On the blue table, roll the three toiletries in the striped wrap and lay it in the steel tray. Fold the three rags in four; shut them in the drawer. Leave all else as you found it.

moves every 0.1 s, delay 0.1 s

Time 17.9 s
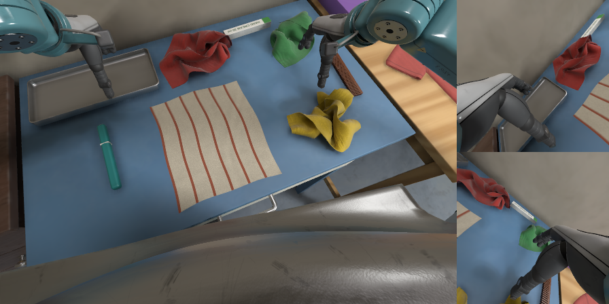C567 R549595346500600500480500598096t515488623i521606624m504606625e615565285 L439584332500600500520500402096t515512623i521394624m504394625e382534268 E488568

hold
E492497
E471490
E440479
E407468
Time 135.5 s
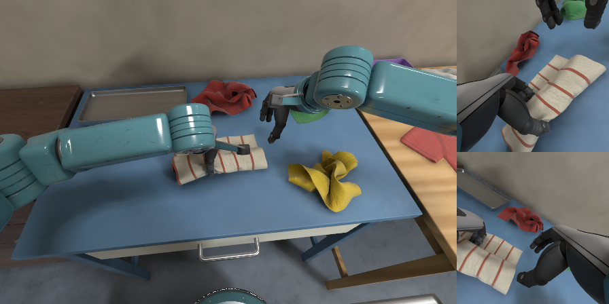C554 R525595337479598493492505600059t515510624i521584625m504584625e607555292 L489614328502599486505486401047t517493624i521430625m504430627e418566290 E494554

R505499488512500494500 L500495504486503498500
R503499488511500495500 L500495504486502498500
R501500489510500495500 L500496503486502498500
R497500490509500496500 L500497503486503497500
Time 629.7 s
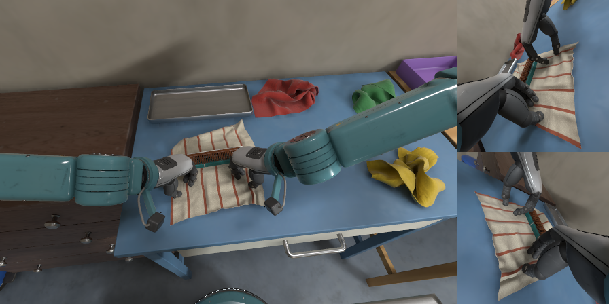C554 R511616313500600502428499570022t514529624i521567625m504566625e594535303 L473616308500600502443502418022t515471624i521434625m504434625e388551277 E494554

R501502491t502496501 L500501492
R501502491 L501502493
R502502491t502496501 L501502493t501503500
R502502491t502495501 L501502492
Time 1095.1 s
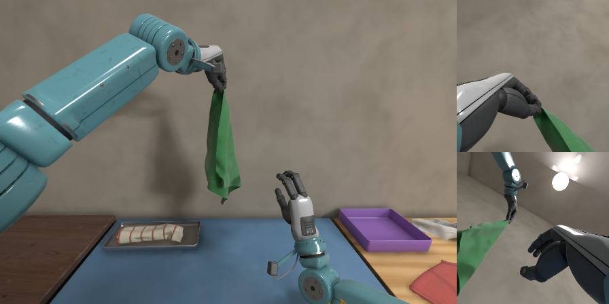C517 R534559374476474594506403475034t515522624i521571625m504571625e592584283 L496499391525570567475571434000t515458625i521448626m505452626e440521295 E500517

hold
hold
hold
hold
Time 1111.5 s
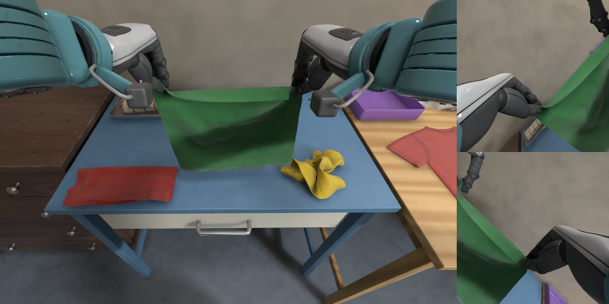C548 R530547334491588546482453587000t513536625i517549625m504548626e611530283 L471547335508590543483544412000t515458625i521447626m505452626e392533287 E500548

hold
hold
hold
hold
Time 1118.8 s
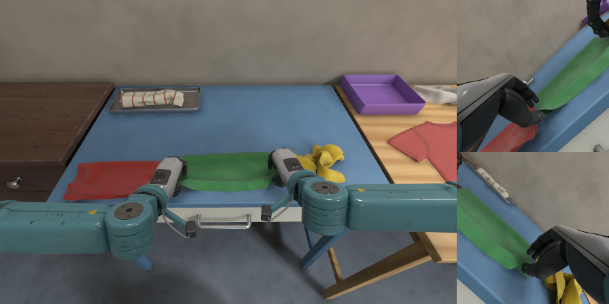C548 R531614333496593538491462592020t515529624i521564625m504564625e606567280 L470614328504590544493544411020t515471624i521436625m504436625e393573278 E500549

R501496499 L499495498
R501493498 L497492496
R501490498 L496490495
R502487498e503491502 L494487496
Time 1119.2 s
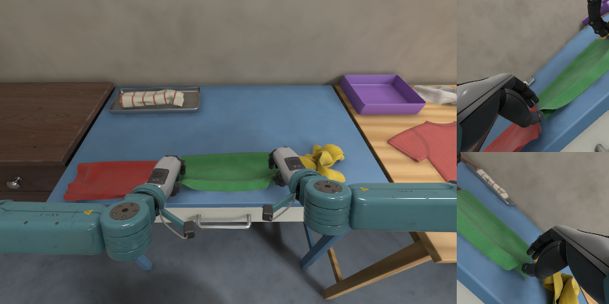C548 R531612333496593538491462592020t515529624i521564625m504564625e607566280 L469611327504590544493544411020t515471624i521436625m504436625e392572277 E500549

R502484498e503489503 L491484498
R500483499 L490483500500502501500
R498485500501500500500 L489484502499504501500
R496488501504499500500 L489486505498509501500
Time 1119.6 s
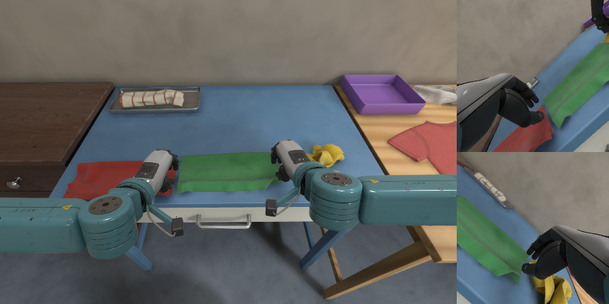C548 R531605332496592538491462592020t515529624i521564625m504564625e608563281 L465605326504590544491544411020t515471624i521436625m504436625e389568276 E500549

R493491502506498501500 L489487508498514501500
R491493502507498501500 L489488509498517501500e476470483
R491494503507498501500 L489489510497517501500
R492494503508499501500 L489489510497517501500
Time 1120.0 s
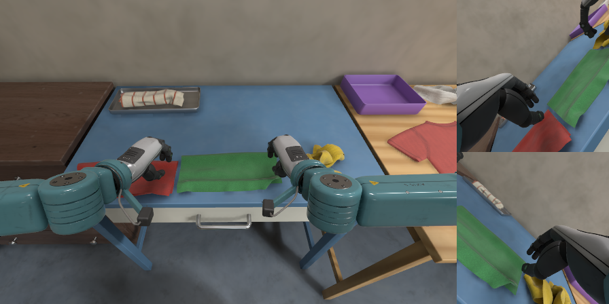C548 R528601333494589546489454588020t515529624i521564625m504564625e607563281 L461599330511591540472541413020t515471624i521436625m504436625e379558270 E500549

R492494503508499501500 L490489510497517501500
R491494503507498501500 L489489510497517501500
R491494503507498501500 L490489510498517501500
R492493503507498501500e495501503 L490489510498516501500
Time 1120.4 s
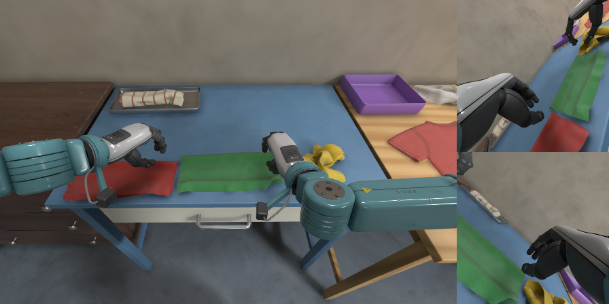C548 R525598335492583555488445582020t515529624i521564625m504564625e605565282 L457595333518593532451537421020t515471624i521436625m504436625e373548264 E500549

R492494503507498501500e495500503 L490489510497516500500
R493495503506499501500 L492491508498513500500
R495497502504499500500 L494493506499510500500
R498498501502500500500 L497497503
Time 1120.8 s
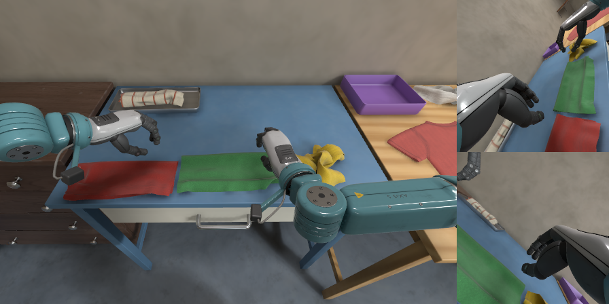C548 R521596336490578562487437577020t515529624i521564625m504564625e603566283 L453591337523594525435534432020t515471624i521436625m504436625e372540263 E500549

hold
hold
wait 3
L501500499
hold
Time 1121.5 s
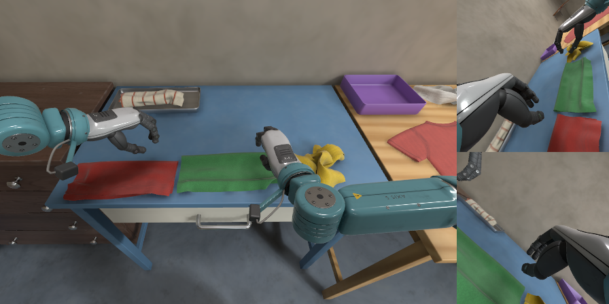C548 R521596336490577563487436576020t515529624i521564625m504564625e602566284 L453590338524594524433534434020t515471624i521436625m504436625e372538263 E500549

hold
hold
B497500500
B486500500
B470500500
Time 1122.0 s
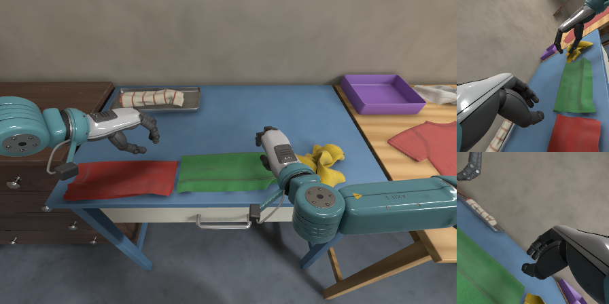C548 R521596336490577563487436576020t515529624i521564625m504564625e602566283 L453590337524594524433534434020t515471624i521436625m504436625e372538263 E500549

B456500501
B447500501
B444500501
B446500500
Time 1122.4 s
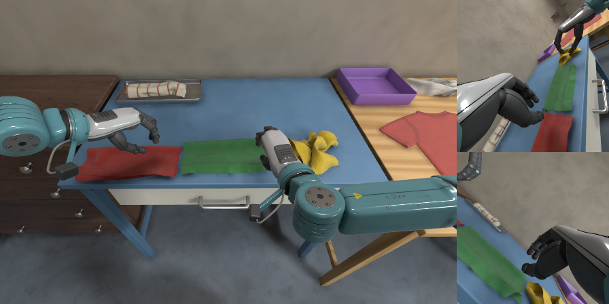C548 R521595336490577563487436576020t515529624i521564625m504564625e602566284 L453590337524594524433534434020t515471624i521436625m504436625e372538264 E500549

B453500500
B464500500
B479500501
hold
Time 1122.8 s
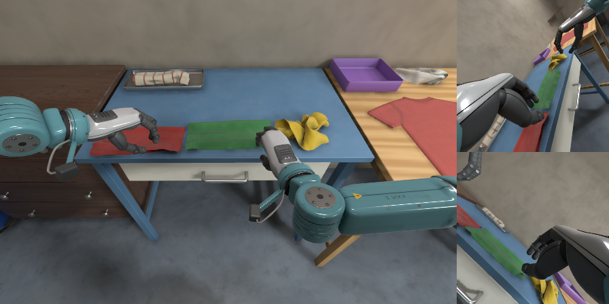C548 R521595337490577563487436576020t515529624i521564625m504564625e602566284 L453590338524594524433534434020t515471624i521436625m504436625e372538264 E500549

hold
hold
hold
hold
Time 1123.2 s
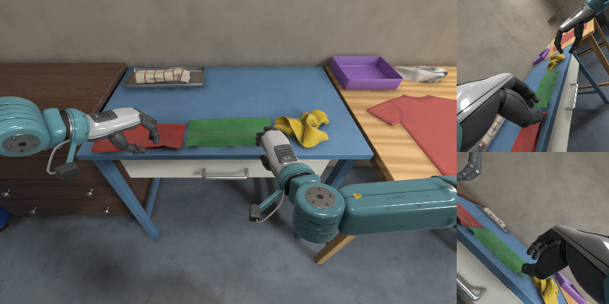C548 R521596336490577563487436576020t515529624i521564625m504564625e602566283 L453590337524594524433534434020t515471624i521436625m504436625e372538263 E500549

hold
R496508498502501500500t500498500i500502500m500502500
R491516496504502501500t500493500i500508500m500508500
R486527494507503501500t500490500i500511500m500511500
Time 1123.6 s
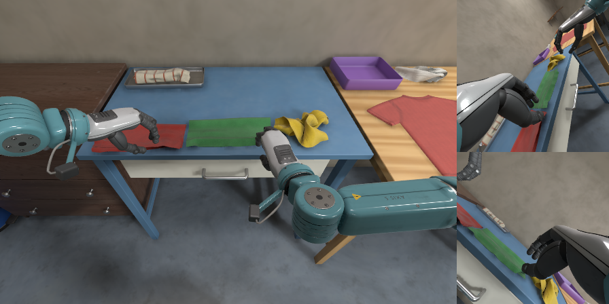C548 R520597336490576564488435575021t515529624i521565625m504565625e601567284 L453590337524594524433534434020t515471624i521436625m504436625e372538263 E500549

R483534492509504501500e474530498
R480537490510504501500t500495500i500504500m500504500e470531497
R480536491510504501500e469530494
R480534494509503501500e469528493
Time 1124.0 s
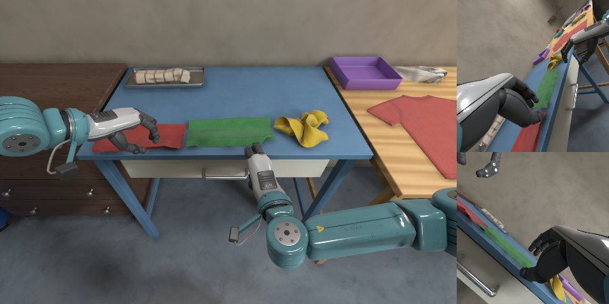C548 R514609334492568573492427567041t515519624i521575625m504575625e591579283 L453590337524594524433534434020t515471624i521436625m504436625e372538264 E500549

R481531498508503501500e469524493
R482529503507504501500e468520493
R482527506506504500500e467517493
R482526507506504500500e466515493
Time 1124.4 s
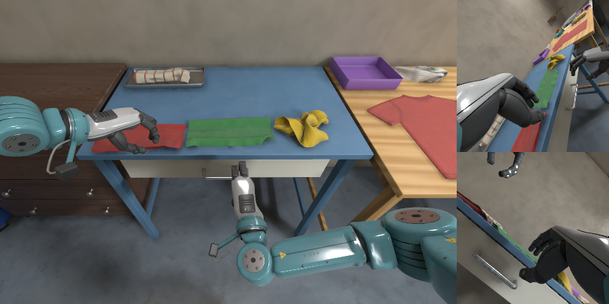C548 R506623333496558581497419558042t515518624i521575625m504575625e577590280 L453590337524594524433534434020t515471624i521436625m504436625e372538263 E500549

R483524507505504500500
R486519506504503500500
R490514505503502500500
R495508503
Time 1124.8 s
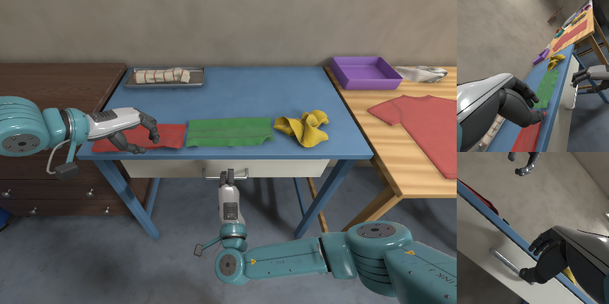C548 R499632336500551586500414551042t515518624i521575625m504575625e563596276 L453590337524594524433534434020t515471624i521436625m504436625e372538263 E500549

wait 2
R500500500500500500500
R500500500
hold
Rt500501500
R500502502t501506500i500497500m500498500
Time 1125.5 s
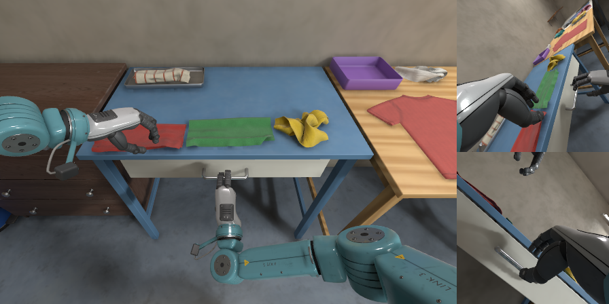C548 R497634337501550587500413550042t515518624i521575625m504575625e560597276 L453590337524594524433534434020t515471624i521436625m504436625e372538263 E500549

R500503504t500502500i500498500
R500503505
R500503505
R501504505t500499500
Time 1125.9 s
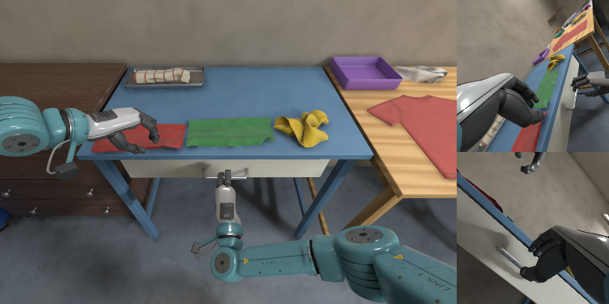C548 R497635338501550587500413550037t515521624i521573625m504573625e560597275 L453590337524594524433534434020t515471624i521436625m504436625e372538263 E500549

R500504504
R500503504
R500503505
R500503505
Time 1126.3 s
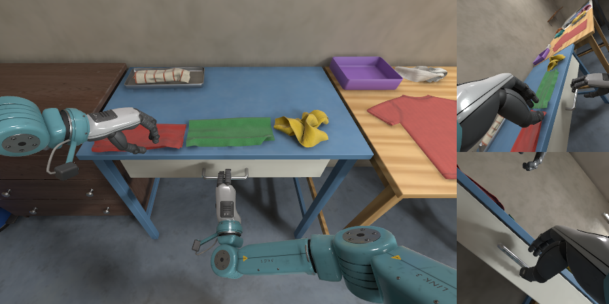C548 R498637340501550587500413550038t515520624i521573625m504573625e559597275 L453590337524594524433534434020t515471624i521436625m504436625e372538263 E500549

R500503505
R500503505
R500503505
R500503505
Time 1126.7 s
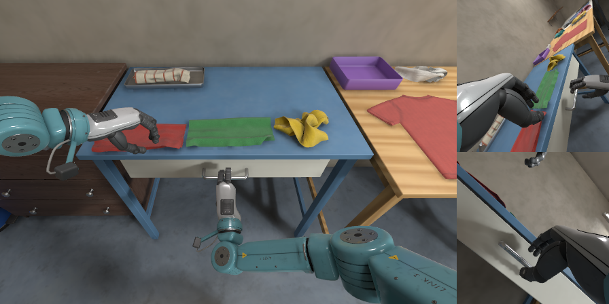C548 R498638343501550587500413550038t515520624i521573625m504573625e557597275 L453590337524594524433534434020t515471624i521436625m504436625e372538263 E500549

R500503505
R500504504
R500504504
R500503505
